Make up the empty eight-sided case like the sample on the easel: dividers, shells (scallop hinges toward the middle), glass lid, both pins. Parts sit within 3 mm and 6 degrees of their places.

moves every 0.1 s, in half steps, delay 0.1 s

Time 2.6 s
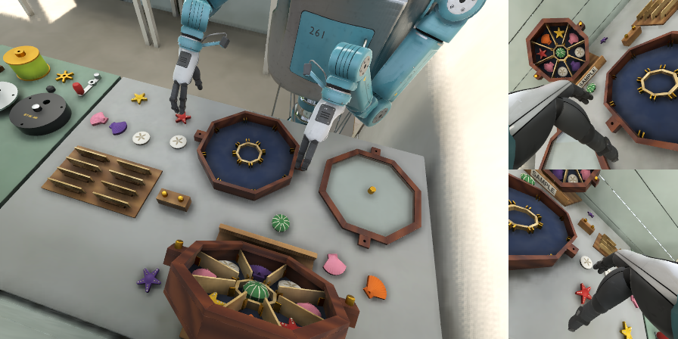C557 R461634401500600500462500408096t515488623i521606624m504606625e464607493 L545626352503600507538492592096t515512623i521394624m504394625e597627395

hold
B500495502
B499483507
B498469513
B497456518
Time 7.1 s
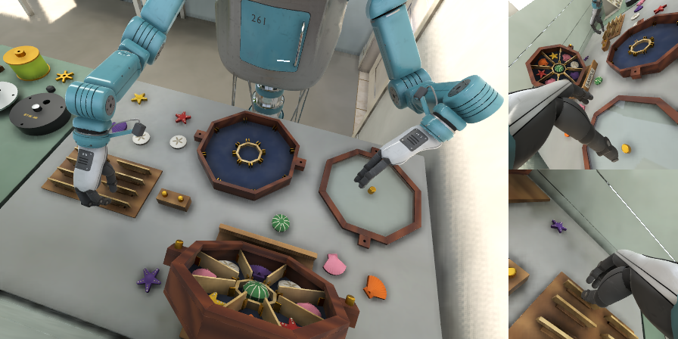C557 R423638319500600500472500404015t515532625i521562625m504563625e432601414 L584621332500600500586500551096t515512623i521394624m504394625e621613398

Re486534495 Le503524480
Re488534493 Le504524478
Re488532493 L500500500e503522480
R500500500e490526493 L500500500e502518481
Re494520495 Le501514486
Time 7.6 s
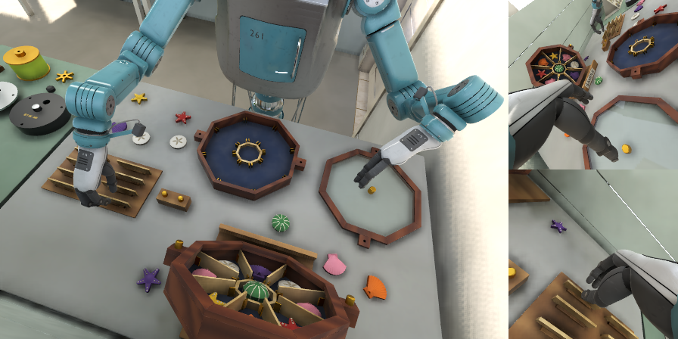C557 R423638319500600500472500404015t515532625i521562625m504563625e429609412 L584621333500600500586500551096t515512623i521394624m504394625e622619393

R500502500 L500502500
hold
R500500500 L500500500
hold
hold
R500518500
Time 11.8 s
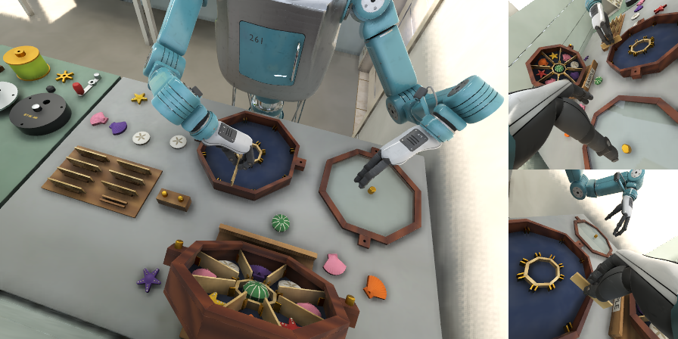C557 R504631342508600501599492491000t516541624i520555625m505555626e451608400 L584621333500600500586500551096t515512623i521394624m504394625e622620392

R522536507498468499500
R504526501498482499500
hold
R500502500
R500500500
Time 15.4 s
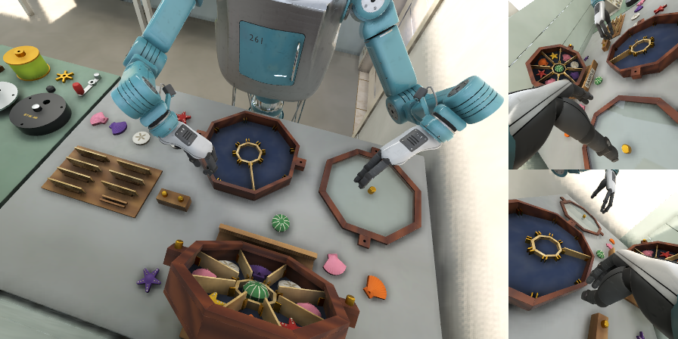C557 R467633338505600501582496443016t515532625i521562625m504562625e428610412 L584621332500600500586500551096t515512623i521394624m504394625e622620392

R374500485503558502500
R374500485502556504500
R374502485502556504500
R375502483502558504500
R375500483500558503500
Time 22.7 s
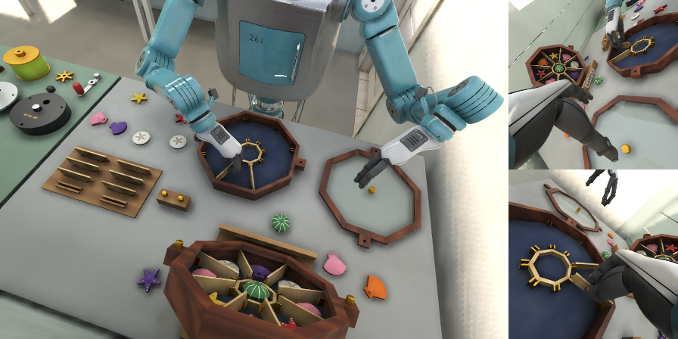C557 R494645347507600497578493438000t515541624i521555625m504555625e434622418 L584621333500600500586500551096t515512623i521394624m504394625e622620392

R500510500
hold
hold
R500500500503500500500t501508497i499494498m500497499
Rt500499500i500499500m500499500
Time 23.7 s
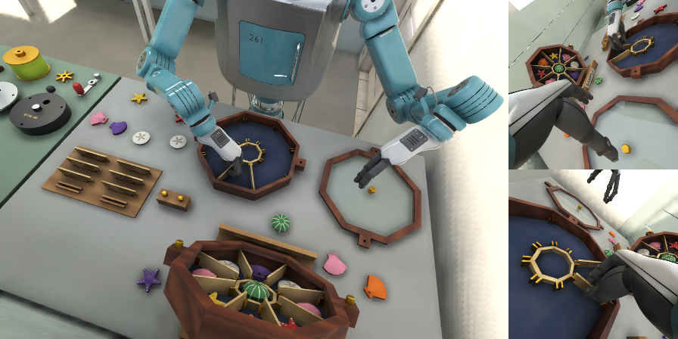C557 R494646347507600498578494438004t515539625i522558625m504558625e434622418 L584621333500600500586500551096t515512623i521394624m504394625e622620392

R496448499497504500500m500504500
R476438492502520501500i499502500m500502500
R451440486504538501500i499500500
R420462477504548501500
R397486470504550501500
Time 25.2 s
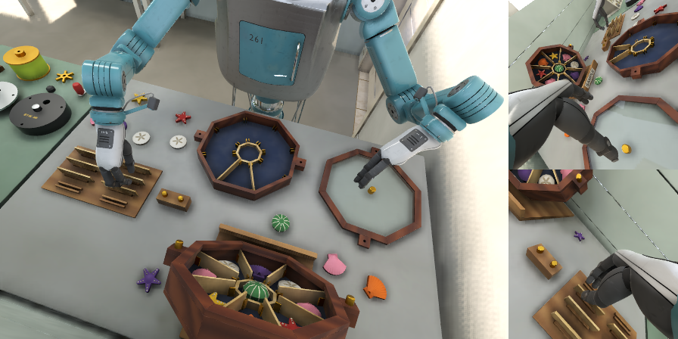C557 R429634328501600500481500402016t515531625i521562625m504562625e420611419 L584621333500600500586500551096t515512623i521394624m504394625e622620392

R486526495500514503500
hold
R502500501499500502500
R502500501
hold
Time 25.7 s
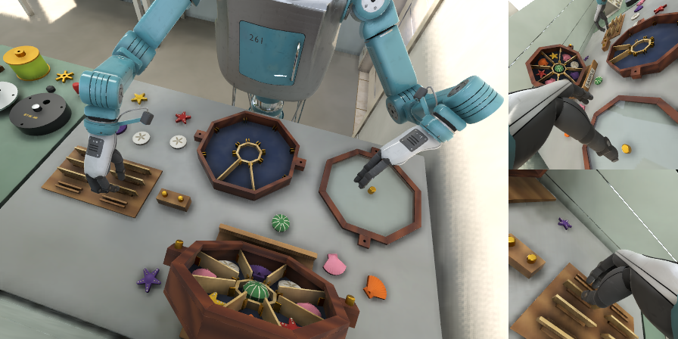C557 R425638328500600500472500404016t515531625i521562625m504562625e421612419 L584621333500600500586500551096t515512623i521394624m504394625e622620392

R501510498
R501526498
R500536500
R500536500
R500526500
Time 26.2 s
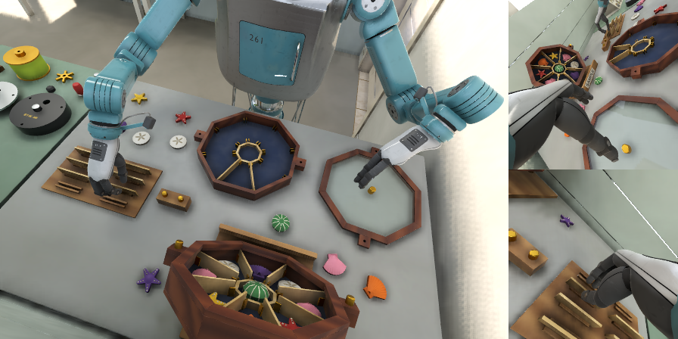C557 R425645327500600500473500404016t515531625i521562625m504562625e422614421 L584621333500600500586500551096t515512623i521394624m504394625e622620392

hold
hold
hold
R500500500
Rt500504500i500498500m500497500
Rt500506500i500496500m500495500
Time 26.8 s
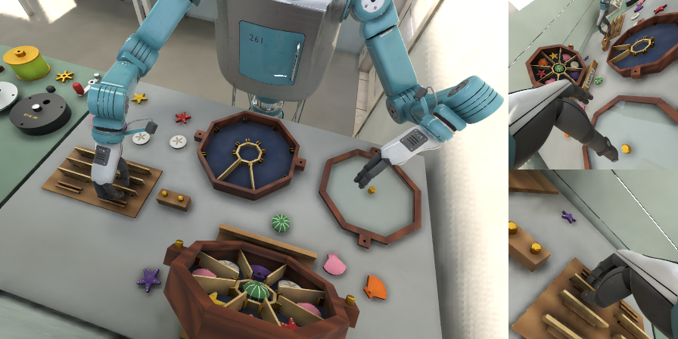C557 R426646327500600500473500404015t515532625i521562625m504562625e422615421 L584621332500600500586500551096t515512623i521394624m504394625e622620392

R500500500500500497500t500506500i500495500m500495500
Rt500506500i500495500m500495500
Rt500505500i500495500m500495500
Rt500505500i500495500m500495500
Rt500501500i500495500m500499500
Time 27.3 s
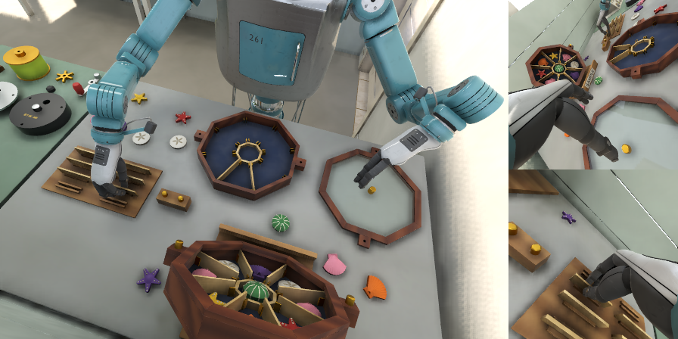C557 R426646327501600500473500404001t515538625i521555626m504555626e422615421 L584621333500600500586500551096t515512623i521394624m504394625e622620392

R500500500500500503500t500508497i500497498m500498498
Rt501515495i500494497m500496498
Rt502520492i499491495m501494497
R500496500t502518493
R500472500500502500500i499489496m501493497
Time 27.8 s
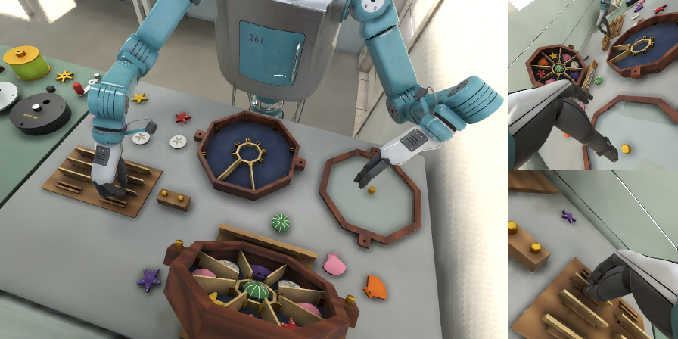C557 R426646328500600500472500404000t515541624i521555625m505555626e422615421 L584621333500600500586500551096t515512623i521394624m504394625e622620392

R503444500500504500500e490476487
R522422504499508502500
R548418509499512502500
R585446517499512502500
R613480523499512502500
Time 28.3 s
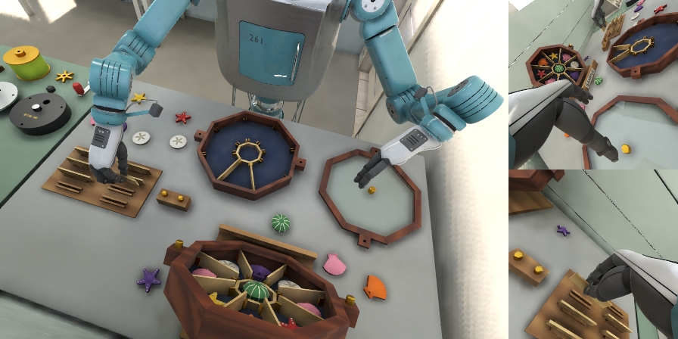C557 R435629329499600499465498406000t516541624i521555626m505555626e423611416 L584621333500600500586500551096t515512623i521394624m504394625e622620392

R626498525497512500500
R629500525497512500500
R629502525499512502500
R629500525499512502500e562500467
R629500525499512502500e548476459
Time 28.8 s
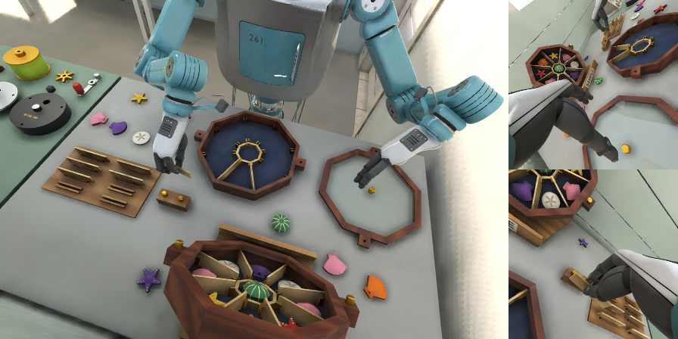C557 R473629337497600496454495411000t516541624i521555626m505555626e439616409 L584621332500600500586500551096t515512623i521394624m504394625e622620392

R629500525499512502500e545458454
R626500525497512500500e552450451
R626500525497512500500e563444453
R628500526498512499500e576440455
R628500526498512499500e590436460
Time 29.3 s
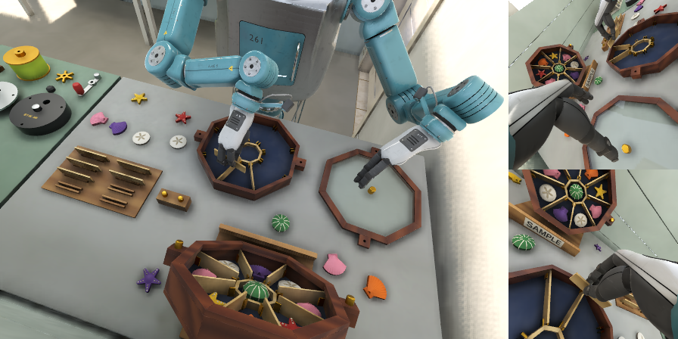C557 R503629343495600494445493416000t516541624i521555626m505555626e455602397 L584621332500600500586500551096t515512623i521394624m504394625e622620392

R625506524498510499500e597436471
R612514521497510500500e596442482
R574528515497510500500e568464493
R534540508498508499500e536488499
R509530502e510500500
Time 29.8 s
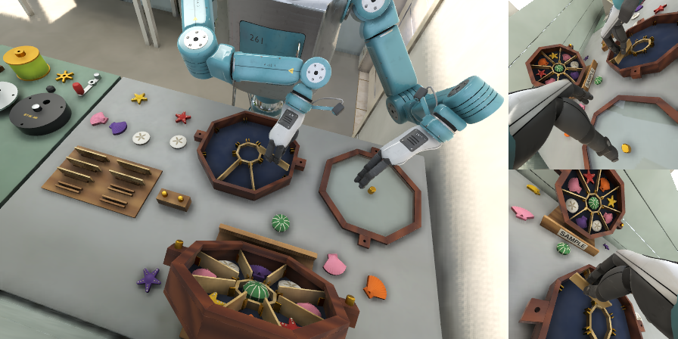C557 R526635348494600492438490422000t516541624i521555626m505555626e475591393 L585621333500600500586500551096t515512623i521394624m504394625e622620392

hold
hold
hold
hold
R498504499506498499500
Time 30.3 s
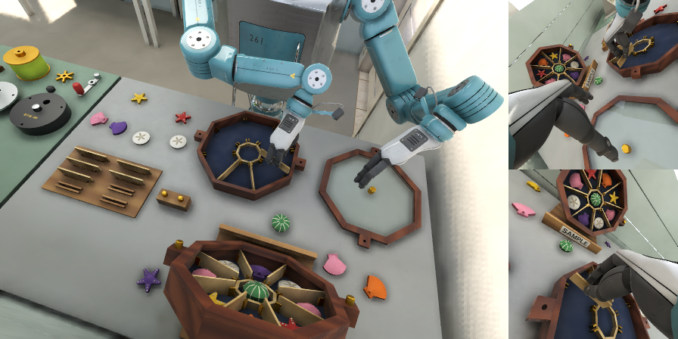C557 R526636348494600493438491422000t516541624i521555626m505555626e475591393 L584621333500600500586500551096t515512623i521394624m504394625e622620392

R498506499508496499500e496492499
R500512497
R500518497
R501524498
R502522497
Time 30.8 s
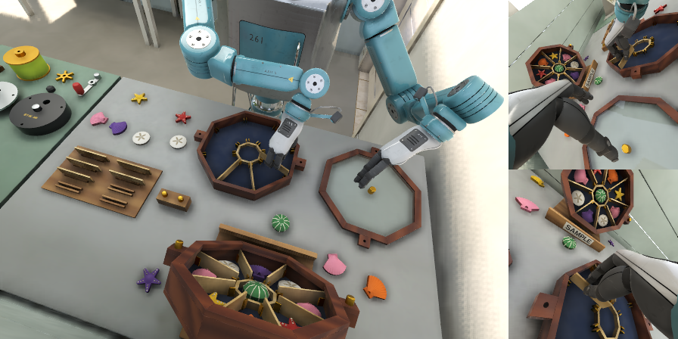C557 R526640347495600496439494421000t516541624i521555626m505555626e475592393 L584621332500600500586500551096t515512623i521394624m504394625e622620392

R503520500
R503520500
R500522500
R500522500
R500514500
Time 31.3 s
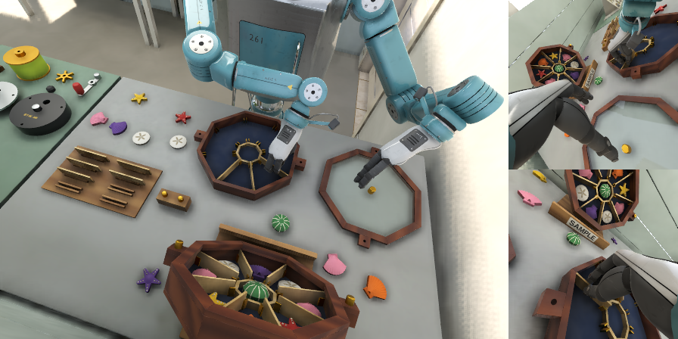C557 R527646347495600496439494421000t516541624i521554626m505555626e476594394 L584621333500600500586500551096t515512623i521394624m504394625e622620392

R500504500
hold
hold
Rt501508497i499494498m500496498
R498502499498498499500t501500500i500499500m500499500
Rt500499500i500501500m500501500
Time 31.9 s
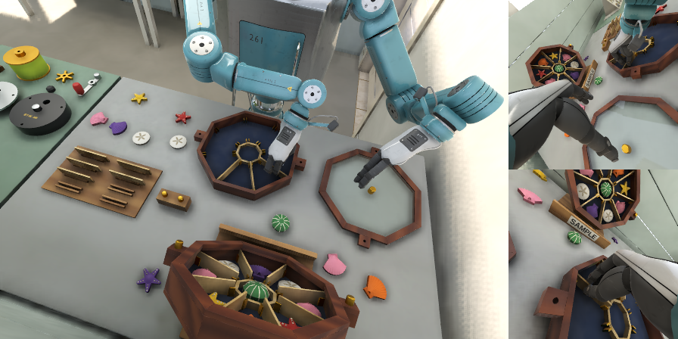C557 R527646347495600496439494421000t516540625i521554626m505554626e475595394 L584621333500600500586500551096t515512623i521394624m504394625e622620392

R500504500500500500500t500499500i500502500m500502500
Rt500499500i500503500m500503500
R500496500502500501500t500498500i500503500m500503500
R500472500t500493500i500506500m500507500
R496446499m500505500e491468488
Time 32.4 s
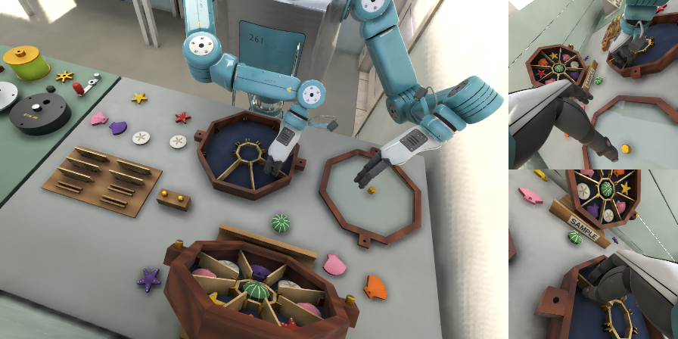C557 R527646347495600496440494421006t516537625i521558626m505558626e476594394 L584621333500600500586500551096t515512623i521394624m504394625e622620392

R472436497500496500500e464460485
R443442492501490498500e431450485
R410464490503488500500e400460493
R388486489503488500500e382478504
R380500487503488500500e377492517
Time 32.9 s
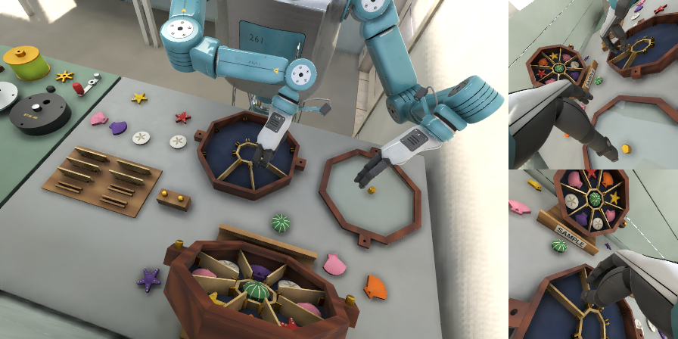C557 R513633346496600496445495417016t516531625i521562626m505562626e456584392 L584621333500600500586500551096t515512623i521394624m504394625e622620392

R378500486501488498500e381492528
R378500489501488498500e386492539
R377500487503488500500e392492547
R378500486503488500500e402502554
R378500486503490500500
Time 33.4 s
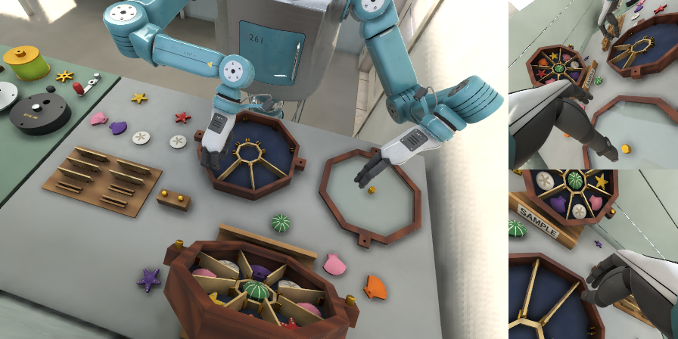C557 R480633342497600498455497411016t516531625i521563626m505562626e426583402 L584621333500600500586500551096t515512623i521394624m504394625e622620392

R380502487501490498500
R380500487501488498500
R378500486501488498500
R378500486501488498500e445488559
R384506488501488498500e455488554
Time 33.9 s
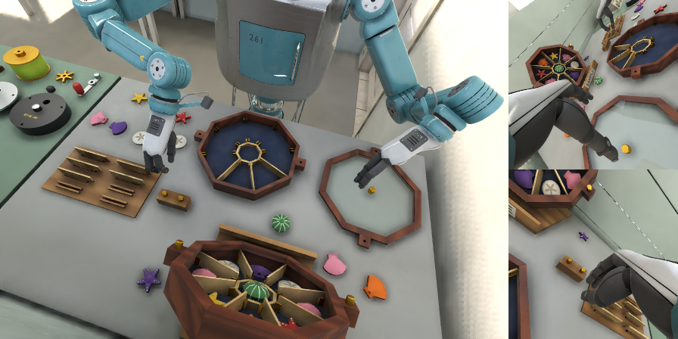C557 R445633338499600499466499406016t516531625i521563626m505562626e407582419 L584621333500600500586500551096t515512623i521394624m504394625e622620392

R394510488501490498500
R424524491501492498500
R458532496500494500500
R483526500
hold
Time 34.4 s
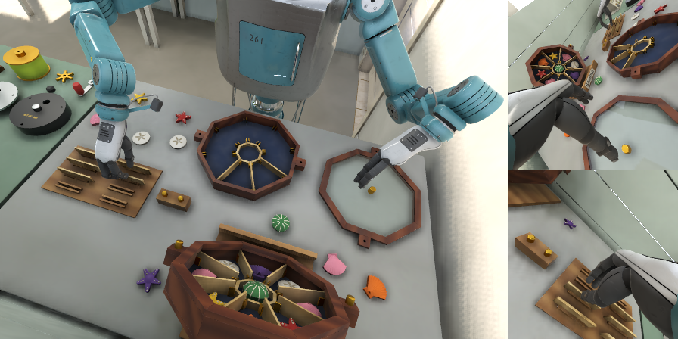C557 R428638336500600500472500404016t516531625i521563626m505562626e402583425 L584621333500600500586500551096t515512623i521394624m504394625e622620392

R500502500500500500500
hold
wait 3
R503498500
hold
hold
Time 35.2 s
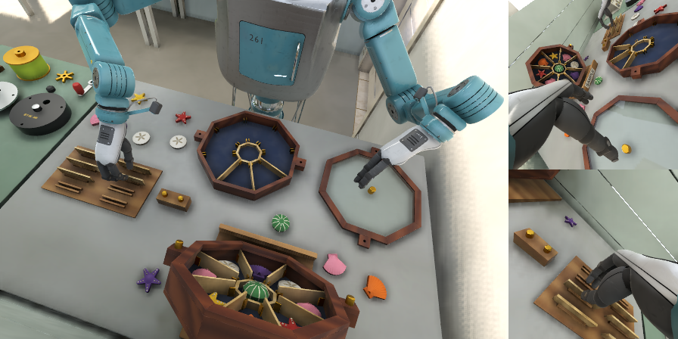C557 R428638336500600500472500404016t516531625i521563626m505562626e403583425 L584621332500600500586500551096t515512623i521394624m504394625e622620392

hold
R498518499
R498534499
R498540499
R500532500
R500520500
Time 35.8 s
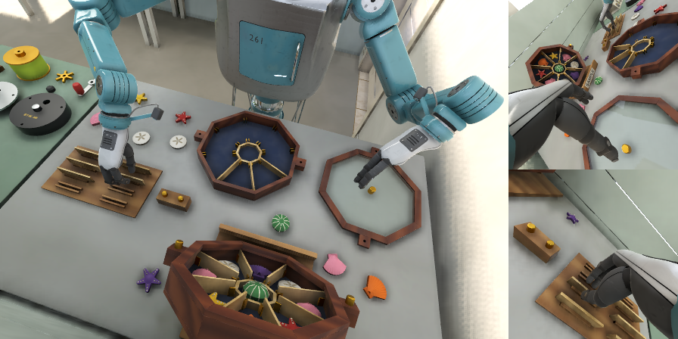C557 R428645336500600500472500404016t516531625i521563626m505562626e403586425 L584621332500600500586500551096t515512623i521394624m504394625e622620392

hold
hold
hold
Rt500507500i500494500m499494500
R500500500500500497500
Rt500507499i500493499m500494499
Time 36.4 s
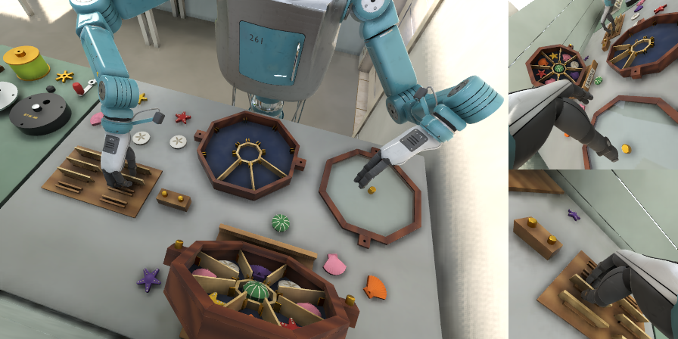C557 R428646336501600500472500404008t516536625i521558626m504558626e403587425 L584621332500600500586500551096t515512623i521394624m504394625e622620392

R500500500t500506499i500493499m500493499
Rt499505500i500494500
Rt500501500i500499500m500499500
R500500500500500503500t500507497i499497498m500499499
Rt501514494i499493496m501498498
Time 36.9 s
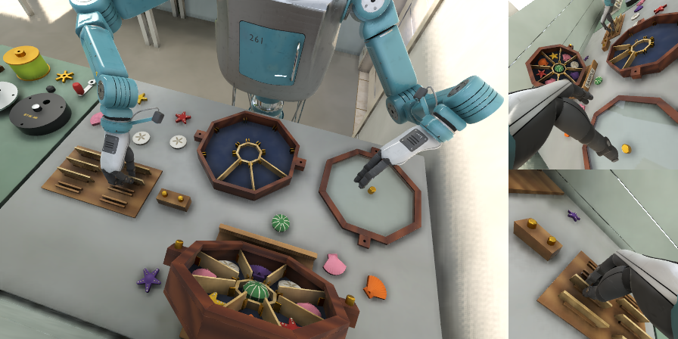C557 R428646336501600500472500404001t515538625i521554626m504554626e403587425 L584621333500600500586500551096t515512623i521394624m504394625e622620392

Rt502517493i499490495m501495497
R500496500t502515494
R500474500m500494497
R503448500500498500500
R516424505498494499500i499490496e491464506
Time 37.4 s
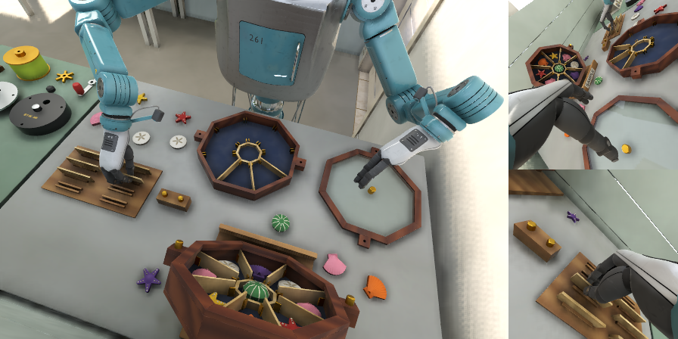C557 R428641336500600500473500404000t516540624i521554625m504554625e403585425 L584621332500600500586500551096t515512623i521394624m504394625e622620392

R536416512497490500500e492462504
R570442520497488500500e499474494
R601478529498488499500
R616498532498490499500
R618500533497490500500
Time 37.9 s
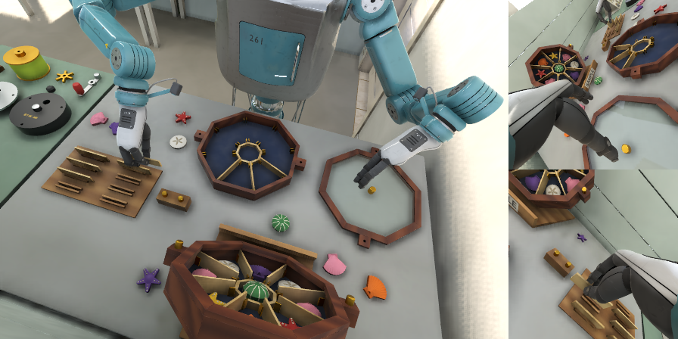C557 R448629341500600497482497402000t516540624i521554625m504554625e404580423 L584621332500600500586500551096t515512623i521394624m504394625e622620392

R618500533497488500500
R619502532500488500500e539504454
R619502532500490500500e547502448
R619500535498490499500e555506447
R618500533498488499500e560510447
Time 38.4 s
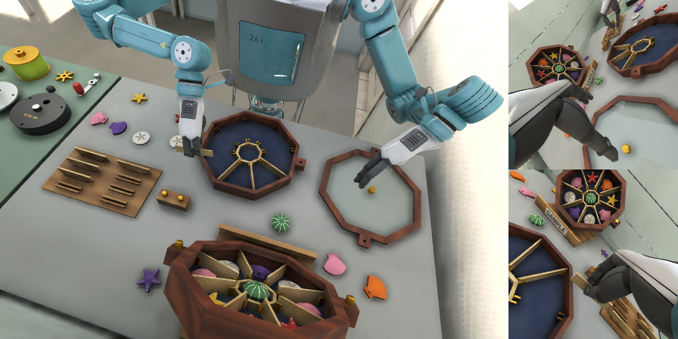C557 R480629350500600495492496400000t516540624i521554625m504554625e415582410 L584621333500600500586500551096t515512623i521394624m504394625e622620392

R618500533497488500500e570508447
R618500533497488500500e580508447
R618500533497490500500e586508449
R618500533498490499500e592508454
R616500532498488499500e596506462
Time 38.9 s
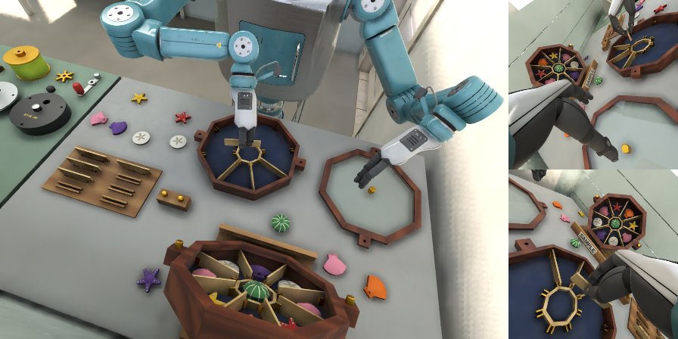C557 R511629359501600493502493400000t516540624i521554625m504554625e437584397 L584621332500600500586500551096t515512623i521394624m504394625e622620392

R612506531497488500500e597508471
R598516529497490500500e588512479
R566532519497492500500
R528540509498494499500
R506528502
